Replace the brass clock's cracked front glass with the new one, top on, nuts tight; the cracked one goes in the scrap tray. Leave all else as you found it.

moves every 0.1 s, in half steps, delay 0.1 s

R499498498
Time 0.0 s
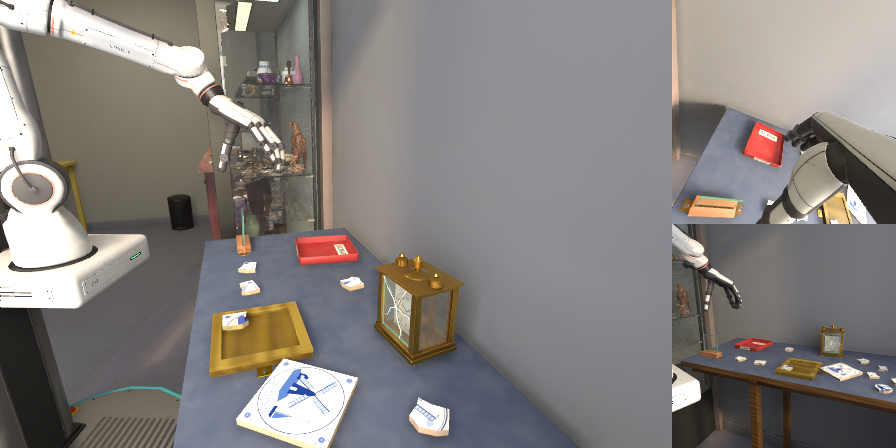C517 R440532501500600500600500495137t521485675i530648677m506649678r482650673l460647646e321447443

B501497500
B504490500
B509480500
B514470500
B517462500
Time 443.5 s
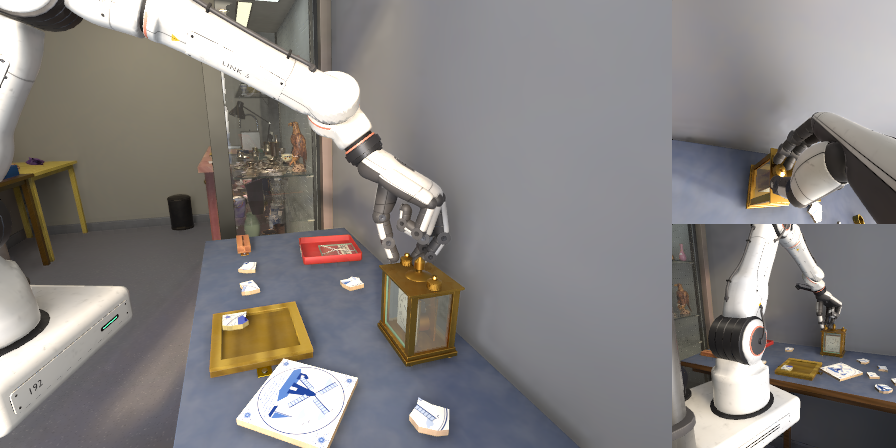C517 R532559399499600499600501492023t521544677i534587679m509589678r485560580l469559573e404458377

R499496496502458499500i500503500m500501500r500497509l501498508
R499496496504460499500r500499506l501499506
R499498496504462499500i500499500
R499498496502462499500r500500503l500500502
R499496498502458499500r500500503l500500503
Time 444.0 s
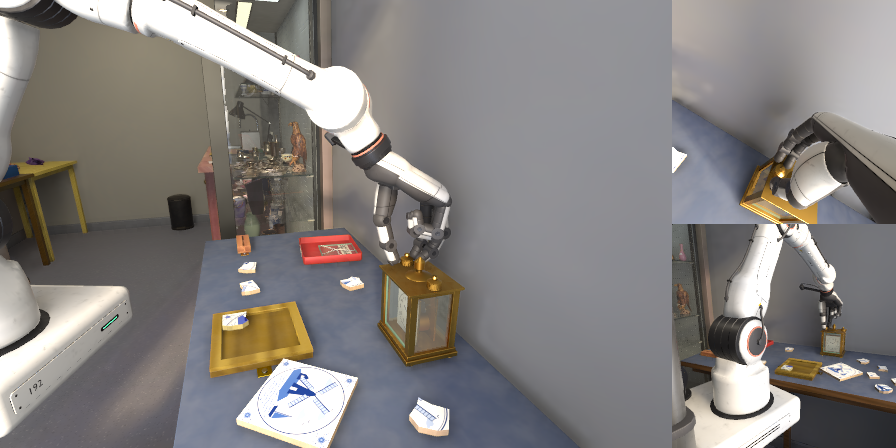C517 R532559399500600499596501526026t521544677i534590678m509590678r486557589l470556581e405458374

R499496498504454499500r500500503
R499498498504452501500r500500503
R499498498503448501500l501499501
R499496498502440499500
R499498496502438499500
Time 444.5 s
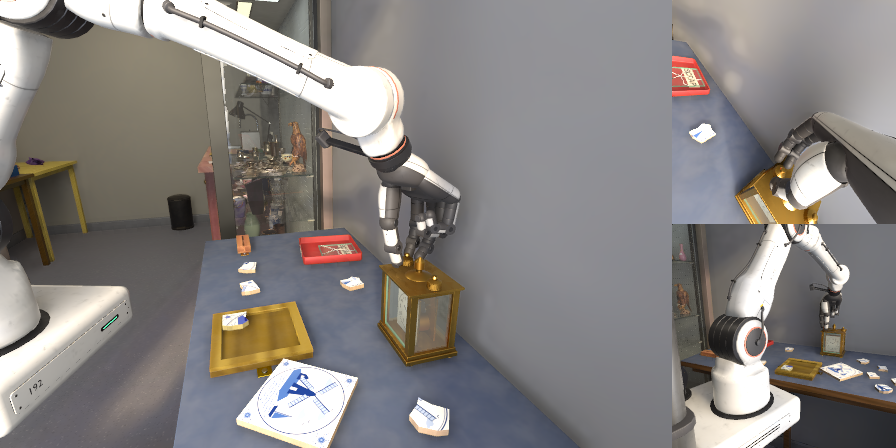C517 R532559398500600499570501571026t521544677i534590678m509590678r486557593l470555584e414463369

R499498498504444501500
R499500498503454501500
R499500498503464501500
R499500498503478501500
R499500498501492502500
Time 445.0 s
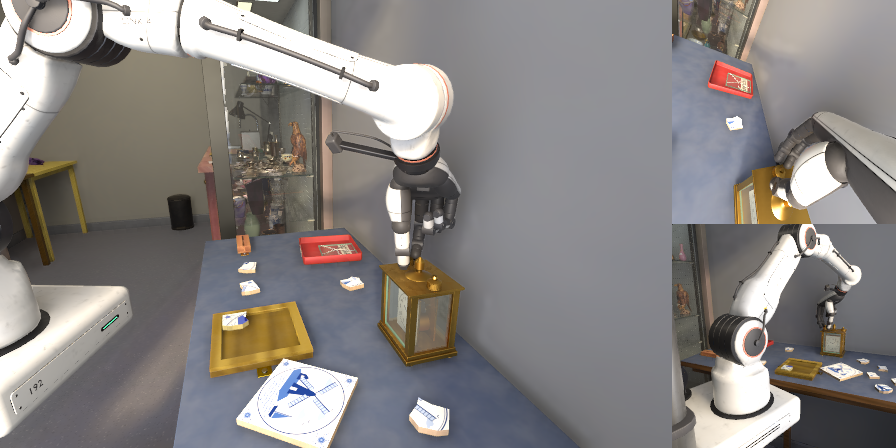C517 R532559398501600500539500592026t521544677i534590678m509590678r486557594l470555584e423471368

R497498499501498502500
hold
hold
R497498499500502500500t500505500i500495500m500494500
hold
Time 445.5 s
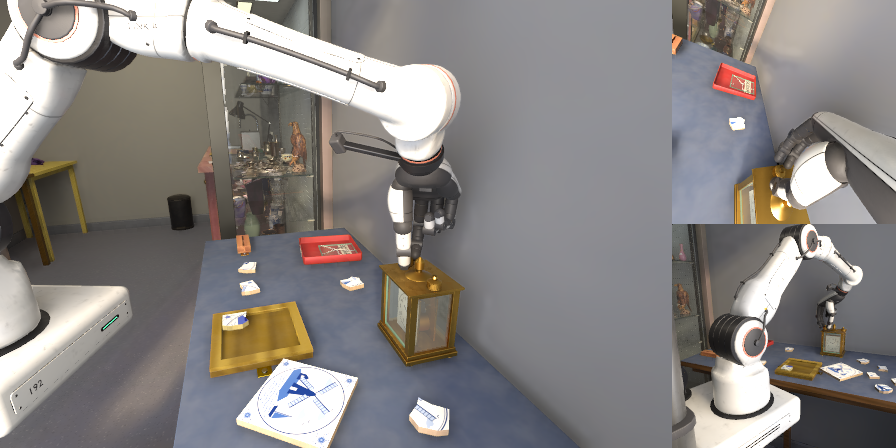C517 R532559398500600500537500593025t521544677i534590678m509590678r486557594l470555584e424472367

R497498499t500505500i500494500m500494500
R497498499500502500500t500500499i500494500m500494500
Ri500494500m500499500
R497498499500504500500t500503499i500499499m500498498
R497500499500514500500t500508499i499499499m500497498r500500499l500501499
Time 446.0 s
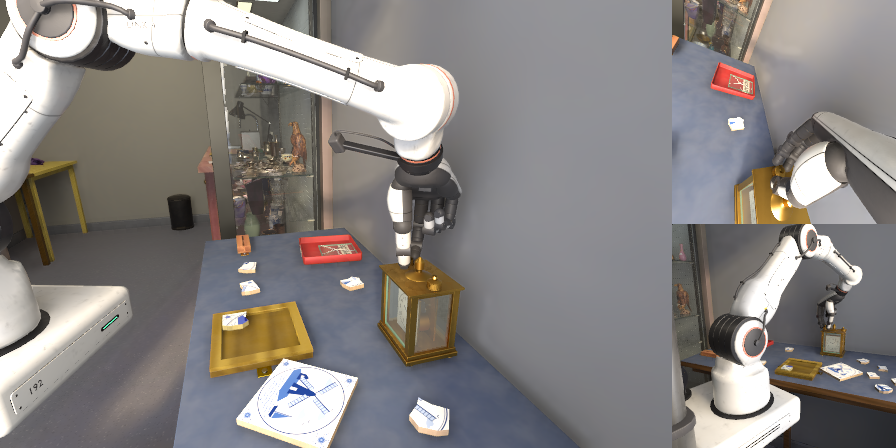C517 R532559399500600500538500592017t521545676i534582679m509584679r486557594l470555584e424472367

R497498499500526500500t501512498i499498499m500495498r500500496l501500496
R497498499499540498500i499497499l501501496
R497498499499552498500t502511497i499496498m499494497r500500496l501501496
R496498499499558498500r500500496l501501496
R498498501497560499500r500501496
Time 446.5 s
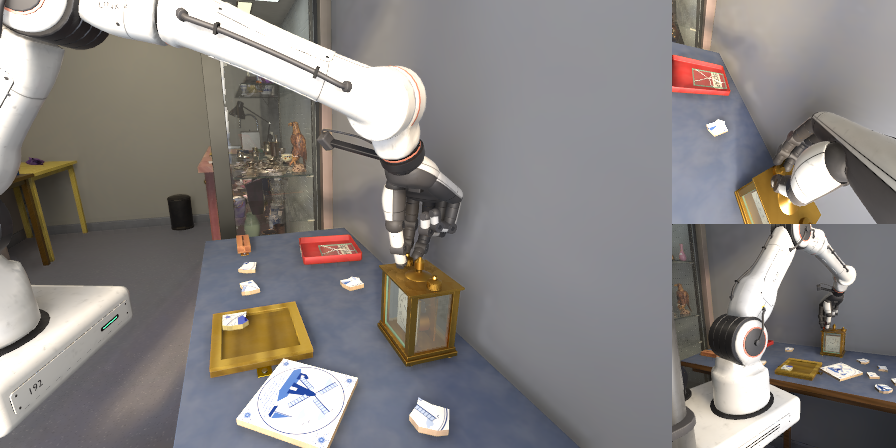C517 R532559398499600500568500573014t521548677i534583678m509584678r486557589l470556580e416465369

R498498501497556499500i499495499m500494498r500501496l500501497
R496498501499550498500r500501496l500501497
R496498499497546499500
R497498499497544499500t501510497r500501496l500501497
R497498499497542499500
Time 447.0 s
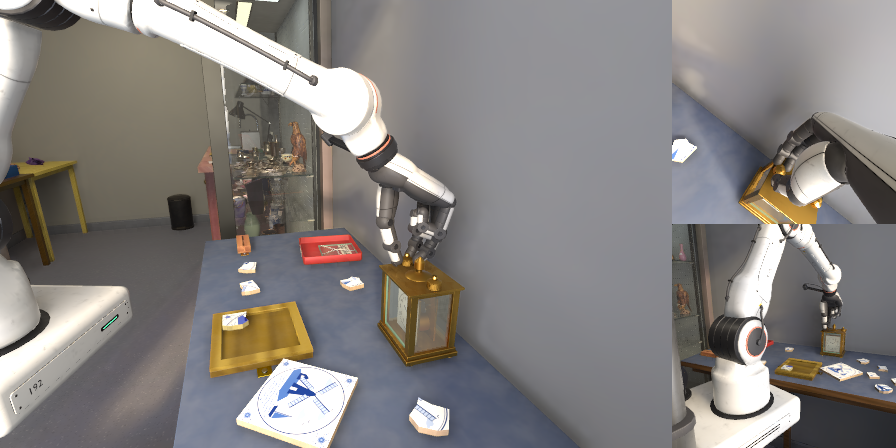C517 R532559398499600501595501532014t522549676i534583678m509584678r486558583l470558575e407459372

R496498501497540499500
R496498501497540499500r499502498l500501499
R497498499497542499500
R497498499498540501500
R497498499496542501500
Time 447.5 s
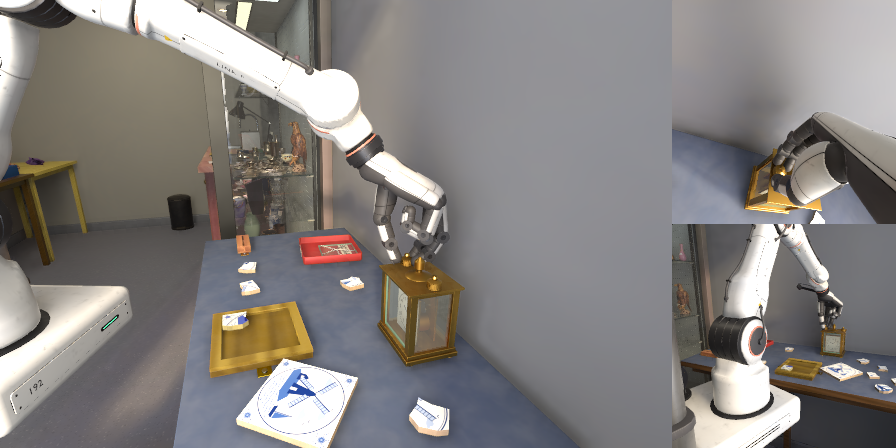C517 R532559399500600501599500490014t521549676i534583678m509584678r486560580l469560573e404458377

R497498499496548501500
R497498499497544499500
R497498499497536499500
R497498499498524501500
hold
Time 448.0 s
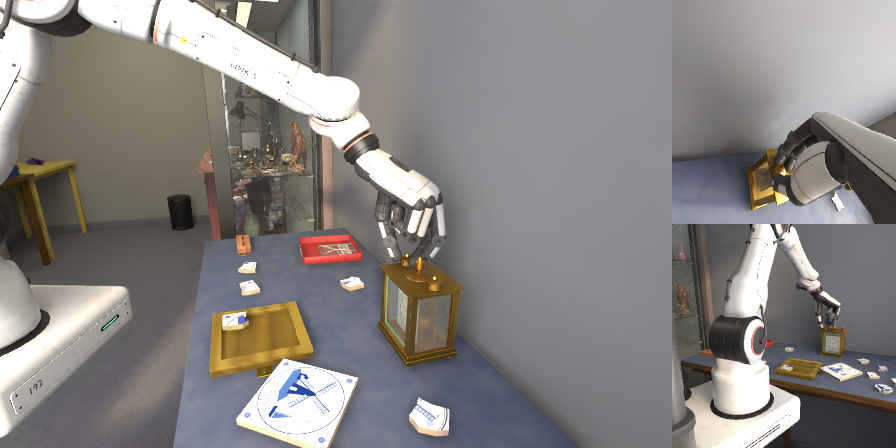C517 R532559399501600501590500457014t521549676i534583678m509584678r486560580l469560573e406459381

Rt501507498r500501499
Rt501506499i499496499m500495498r500501500
hold
Rt500503499i500498499m500498499
R497496497500498500500t500501500i500499500m499500500r500499500
R497496497500490500500t500499500i500501500m500501500
R497496499500480500500t500499500i500502500m500502500
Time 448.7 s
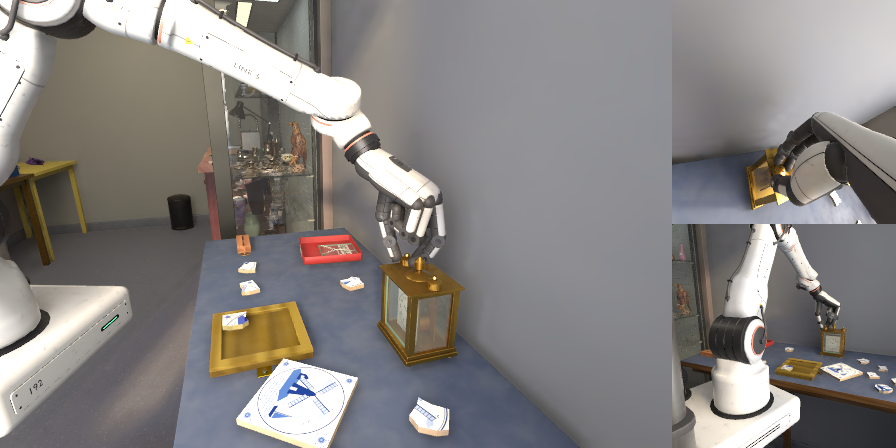C517 R532559399500600500590500456015t522548677i534584678m509585679r486560580l469560573e406460381

R497496497500466500500t500498500i500502500m500502500
R497496497500454500500t500497500i500503500m500503500
R497498497502450499500t500497500i499504500m500505500r500500504l501498503
R499498498502452499500m500503499r500499505l500498504
R499496496502456499500t500498500r500496506l501497508
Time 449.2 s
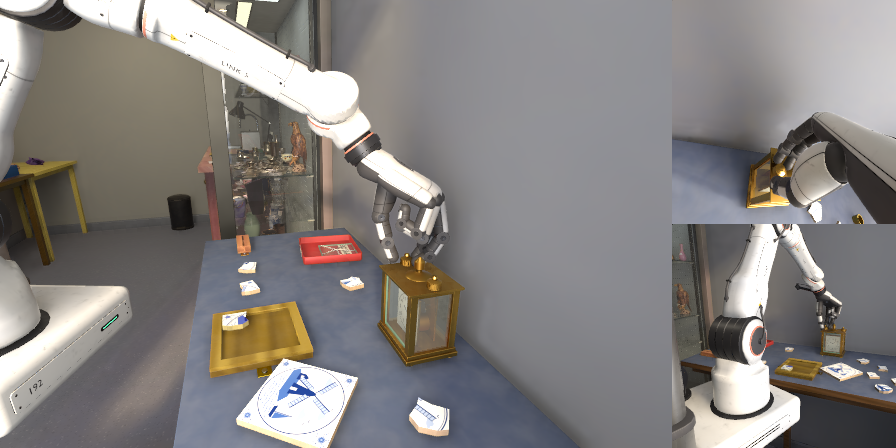C517 R531559399499600499599500488023t521545677i534588679m509589679r486559581l469559573e404458377

R499496496502460499500t500499500r500498508l500499505
R499498496504460499500l500500504
R499498498504460501500r500501505l500500502
R499498496503460501500r500500503l501500502
R497496499502458499500r500500503l501500502
